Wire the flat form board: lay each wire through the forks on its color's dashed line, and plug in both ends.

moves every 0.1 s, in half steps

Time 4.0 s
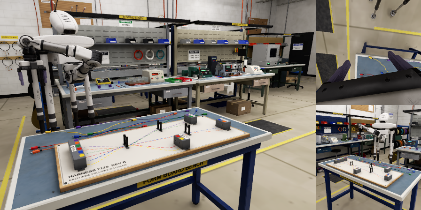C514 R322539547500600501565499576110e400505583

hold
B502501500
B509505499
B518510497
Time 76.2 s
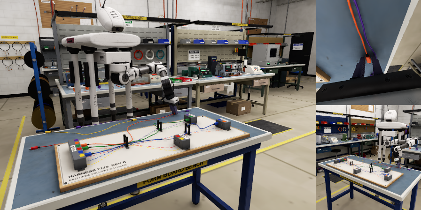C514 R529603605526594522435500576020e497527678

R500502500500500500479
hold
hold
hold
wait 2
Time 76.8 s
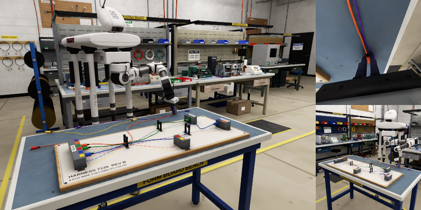C514 R529603605526594522435500576011e497527678

R502498500
R502476500
R500446500e489478507
R500418500e485464506
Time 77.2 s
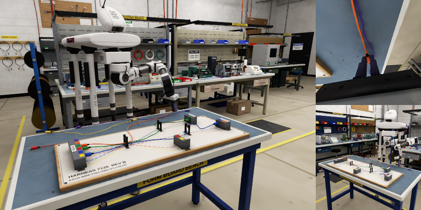C514 R529596605526594522435501576011e496524678

R503402496500502500500e486456500
R510396487500502498500
R515396476501504496500
R525402463499506494500
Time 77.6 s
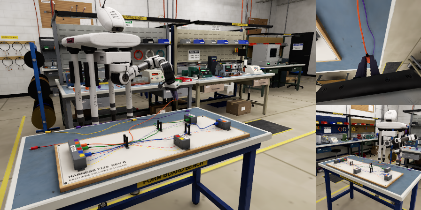C514 R531577602528594521437502577011e494514677

R533406452499508492500
R537410446497508492500
R538412444497508490500
R540412445497510490500
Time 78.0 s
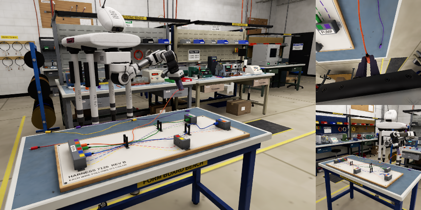C514 R539555590536592518442507581011e497506669

R540412443499510490500e529484451
R538412442499508490500e535498448
R538414442497508490500e529490447
R540412445497510490500
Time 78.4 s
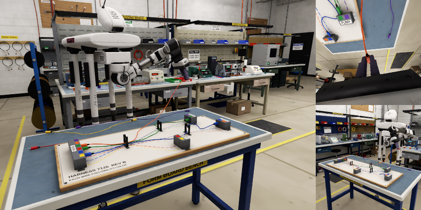C514 R546539580542590514447511584011e503502658

R540410443497510490500
R538410442498508488500e520482440
R538412442498508488500e522490436
R540414443497510490500e514482437
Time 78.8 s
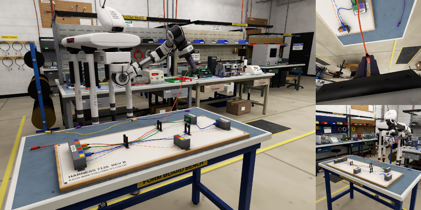C514 R555518566550586509455517588011e507498646

R542414443497510490500e504470436
R550430442497508490500
R564458440499506492500
R578498444
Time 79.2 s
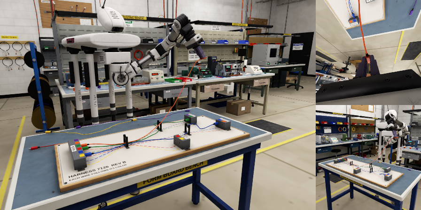C514 R567506554555583506460520590011e509492631

R585530449
R589548453498502498500
R589554453
R589554455
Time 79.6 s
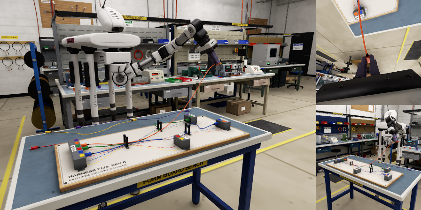C514 R585515544555583505461520590011e513497618

R587554455
R586556457
R584560463
R573570479
